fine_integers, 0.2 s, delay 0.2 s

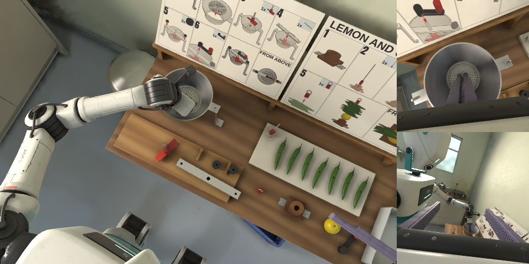R 330 -268 1265, 9 99 -7, 98 -8 16, 128. L 565 150 853, 32 -6 -94, -17 -99 0, 7. Base. Camera 283 -59 1915, 19 11 -97, 51 -86 0
32988,-26791,126501,-12550,-13384,-13514,12800,56536,14954,85302,30566,-2581,5180,690,0,0,0

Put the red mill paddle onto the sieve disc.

33004,-26789,126503,-12549,-13382,-13513,12800,56566,14969,85203,30553,-2570,5145,2590,-15,-5,1
